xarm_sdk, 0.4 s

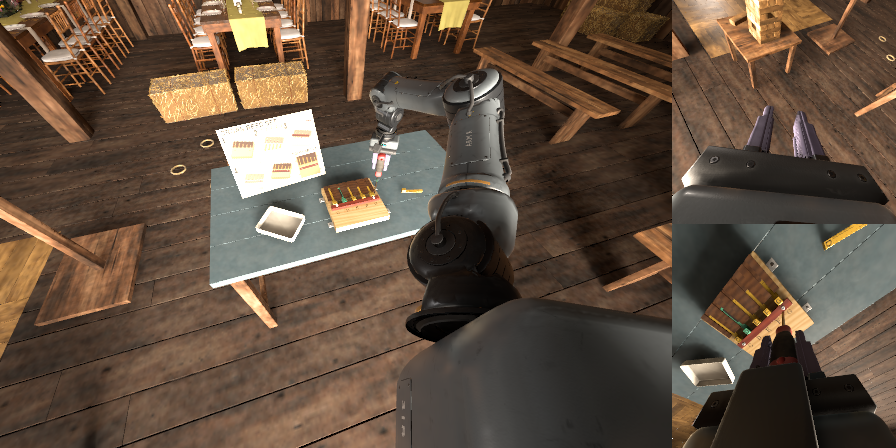R 135 -820 223, 0 1 -100, -100 8 0, 33. L 336 726 171, 76 -21 -62, -27 -96 0, 30. Head -80 53. Camera 173 -73 820, 11 -59 -80, -98 -18 0
right.set_servo_cartesian([134.9, -819.6, 223.4, 180.0, 0.3, -94.8])
right.set_gripper_position(296)
left.set_servo_cartesian([335.5, 725.6, 170.9, -179.9, -52.0, -15.8])
left.set_gripper_position(275)
head.move(-79.9, 53.1)

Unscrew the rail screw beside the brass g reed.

right.set_servo_cartesian([135.5, -821.8, 205.1, 180.0, -0.1, -72.5])
right.set_gripper_position(4)
